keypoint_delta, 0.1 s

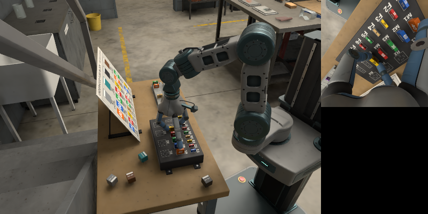R 17 676 723, 0 100 0, -98 0 -19, 24, tips 0 -22 157, 126 0 136, 0 21 156, -124 0 138. Base. Camera 745, -3 62 79, 100 5 0

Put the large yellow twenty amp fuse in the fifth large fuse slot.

R500499501505500502494500500t500496500i500500500m500504500r502500500 B500500500
